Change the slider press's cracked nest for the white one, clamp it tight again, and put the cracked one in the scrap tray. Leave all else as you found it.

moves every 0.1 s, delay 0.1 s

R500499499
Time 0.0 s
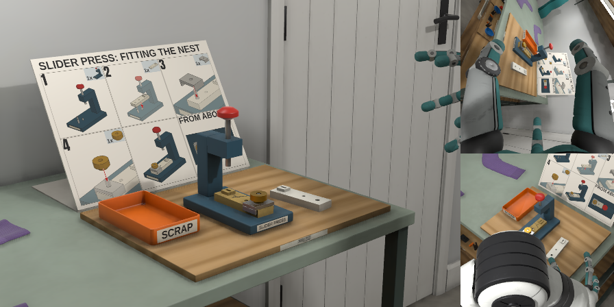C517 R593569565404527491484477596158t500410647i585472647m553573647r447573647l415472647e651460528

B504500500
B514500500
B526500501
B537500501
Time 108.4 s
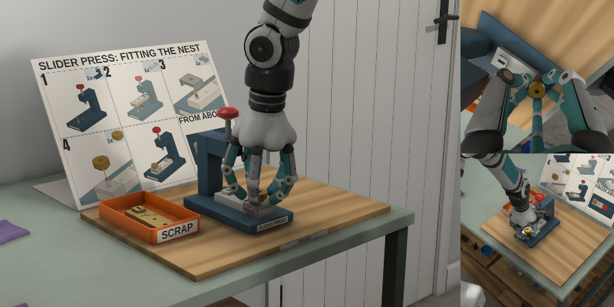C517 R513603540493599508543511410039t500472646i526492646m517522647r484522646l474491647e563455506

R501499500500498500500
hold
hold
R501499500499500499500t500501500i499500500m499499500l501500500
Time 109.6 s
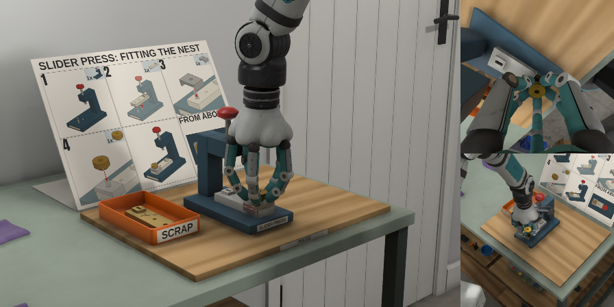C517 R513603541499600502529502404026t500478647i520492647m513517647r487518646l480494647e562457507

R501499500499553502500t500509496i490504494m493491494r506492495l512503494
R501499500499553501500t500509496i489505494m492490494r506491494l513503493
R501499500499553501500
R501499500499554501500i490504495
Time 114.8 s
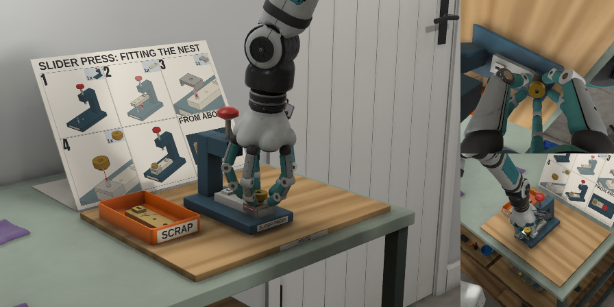C517 R513603540493599508528510405039t500472646i527491646m517523647r484522646l473492646e563455506

R501499500501487499500
hold
R501499500500500500500
hold
Rt500501500i499501500m499499500r500499500l501500500
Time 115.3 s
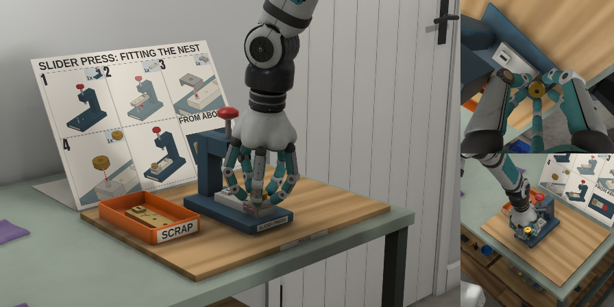C517 R513603540493599508547511413039t500472646i527491646m517523647r484522646l473492646e563455506

R501500500499500499500t500504500i496502500m497496500r502496500l504501500
R501499501498500498500
R501499501497500498500t500504500i496501500m497496500r503496500l504501500
R500499500497500498500t500504500i495501500m496495499r503496500l504501500
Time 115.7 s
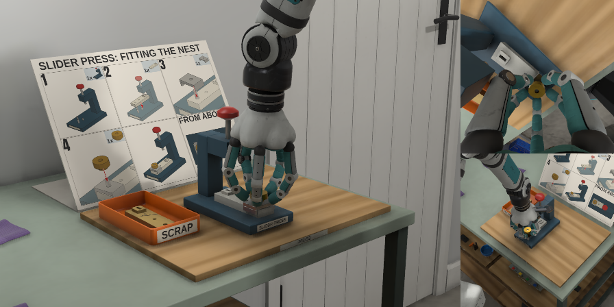C517 R513603540495600506547508412032t500476646i524492646m514520647r485519646l476492646e563455506

R501500500497500498500t500504500i496501500r503496500l504501500
R500499501497502498500t500504500i496501500m498497500l504501500
R501499500498518499500t500502499i496501498m498497498r502497498l503501498
R501500500499538500500t500505497i492503496m495493496r505494496l507502496
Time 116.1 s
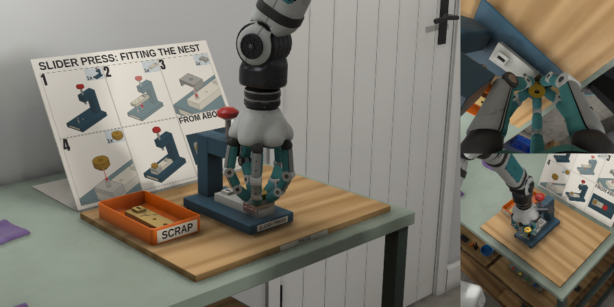C517 R513603541498600502544503410025t500479647i521493647m512517647r488517647l479494647e563457507

R501500500499550501500i492503495m494493495r505493495l508502496
R501499500499553501500t500506496i492504495m494493495r505493495l509502495
R501499500499553501500t500506497i491504495m494492495r506492495l510502495
R501499500499553501500m494492495
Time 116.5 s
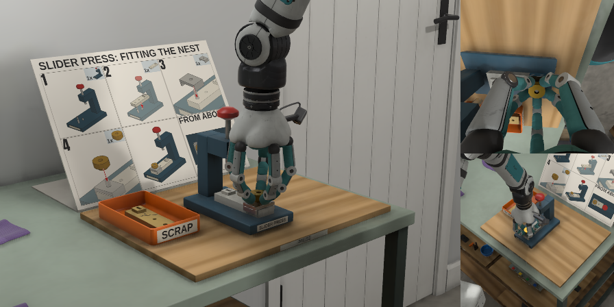C517 R513604540498600502474502403023t500480646i519494646m511515646r488516646l480494646e562457507

R501498500499554502500t500506497r506492495
R501498500499554502500i491503495
R501499500499554501500
R501499500499554501500
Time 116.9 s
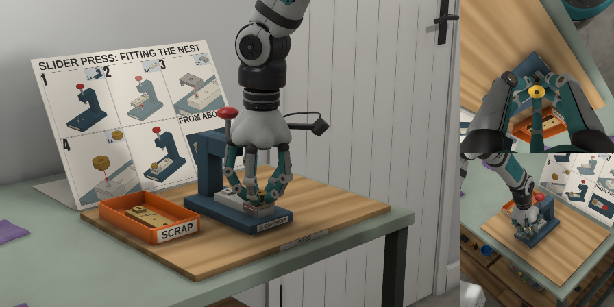C517 R513604540498600502413499450023t500480645i519494645m511515646r488516646l480494646e562457507

R502498500499554501500
R502498500499553502500
R502499500499553502500
R502499500499554501500i491502496m493492495l510500496
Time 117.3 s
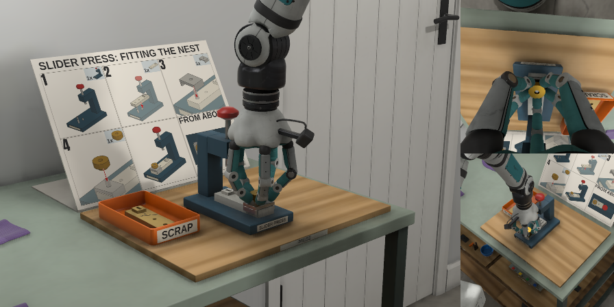C517 R513604541498600503404498526023t500480645i519494645m511516646r488516646l480495645e562457507

R501498500498554501500
R501499499499554501500
R502499499499554502500
R502499499499554502500
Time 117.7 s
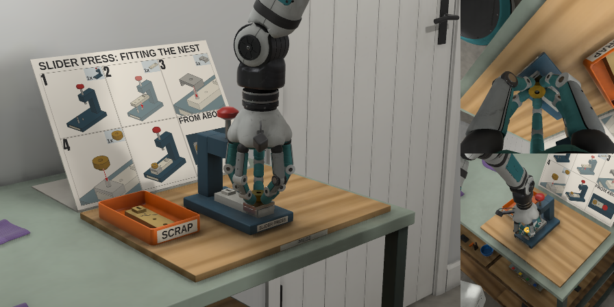C517 R513604541499600502451497587023t500480645i519494646m511516646r488516646l480494646e562457507

R502499499499554501500
R501499499499553501500
R501499499499553501500
R501499499499554501500
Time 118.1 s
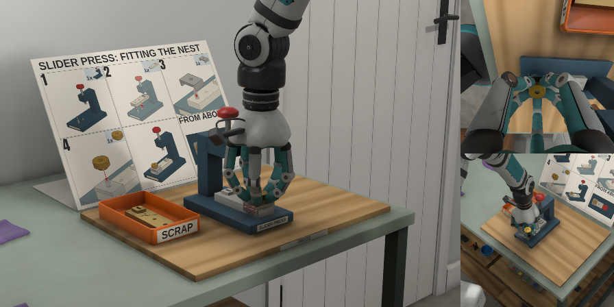C517 R513604541499600502527498596023t500480645i520494646m512516646r489516646l481494645e562457507

R501499499499554501500
R501499499499552502500t500504498i492502496m493493495r504492496l508500496
R501499499501536502500t500502499i496501498m497497498r502497498l503500498
R501498499502515502500t500499500i501500500m500501500r500501500l499500500
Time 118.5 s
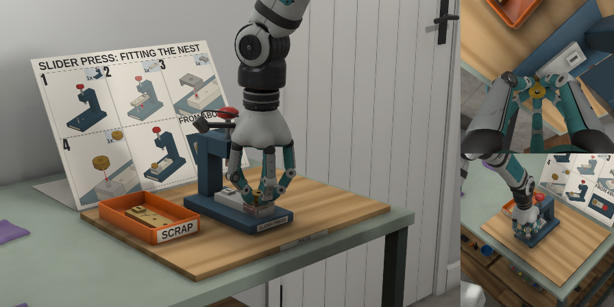C517 R513604541498600502586501551023t500480645i520494646m512516646r488516646l481494645e562457507

R501498499503503503500r500501500
R501498499503500503500t500499500m500501500r499501500
R502498499503500503500i501500500m500501500l499499500
R501498499503498503500t500498500i502499500m501502500r498502500l498499500
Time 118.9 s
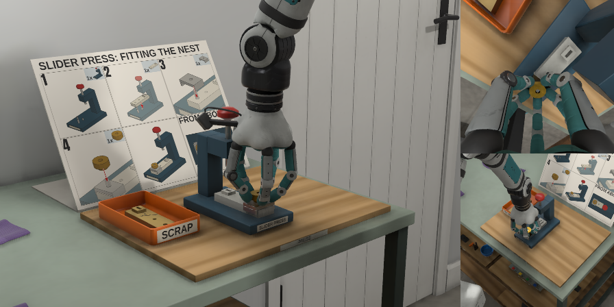C517 R513604540495600506589502545027t500478645i522494646m513518647r488518646l479495645e563456506

R501499499503482500500t500496500i504498499m502503499r498503500l496498500
R501499500503462497500t500497500m502503499
R501499501504450496500t500498500i502499500m502503500r498503500
R501499501504447496500t500498501i502499501l498499501
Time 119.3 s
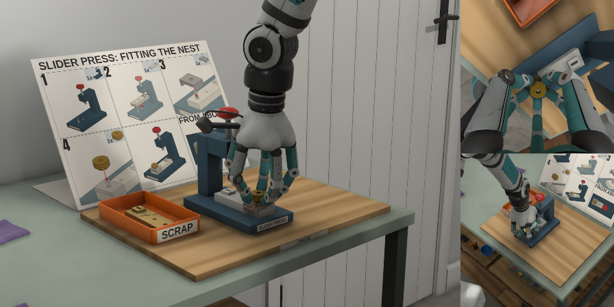C517 R513603540493599508567498574033t500475645i525492645m515520646r486520646l476493645e563455506

R501499500504447496500t500498501m501502501r498502501l498499501
R501499500504447496500t500498501
R501500500504447495500m501501500
R501500500504447495500t500499500
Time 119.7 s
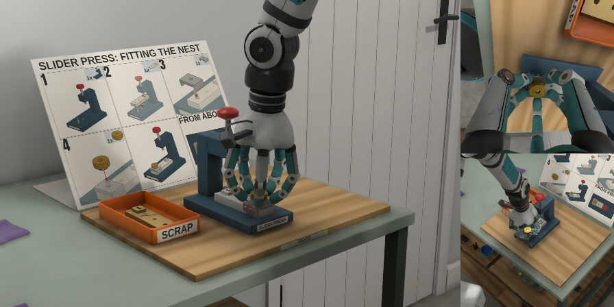C517 R513603540493599509495491599038t500473646i526491646m516522647r484522647l474492646e563455505

R501499500504446496500t500499500
R502499500503446496500
R501499500504447495500
R501499500504447495500
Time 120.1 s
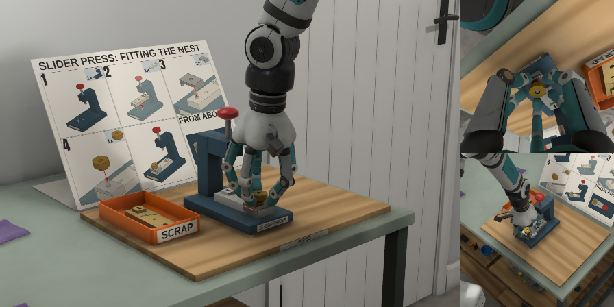C517 R513604540493599508425489565039t500472646i526491646m516523646r484522647l474492646e563455506

R501499500504447496500
R501499500504447496500
R501499500504447496500
R501499500504447495500
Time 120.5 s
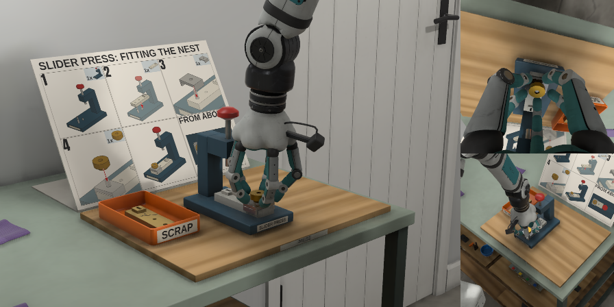C517 R513604540493599509400493493039t500472646i526491646m516523646r484522647l474492646e563455506

R501499501504447495500
R501499500504446496500
R501499500504446496500
R501499500504447496500
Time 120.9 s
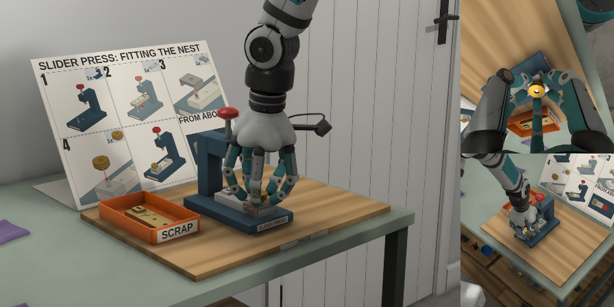C517 R513604540493599508435501424039t500472646i526491646m516523646r484522647l474492646e563455506

R501499500504447495500
R501500500504447495500
R501500500504447496500
R501499500504448496500
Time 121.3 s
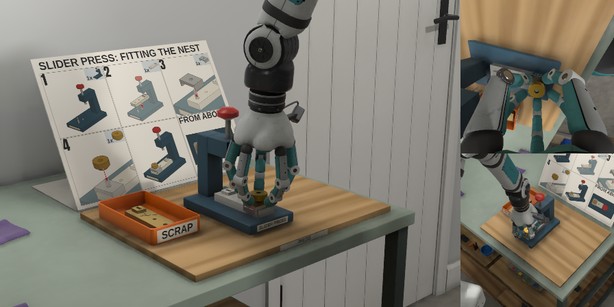C517 R513604540493599508507509401039t500472646i526491646m516523646r484522647l474492646e563455506

R501498500503464497500
R501499500501485499500
hold
hold
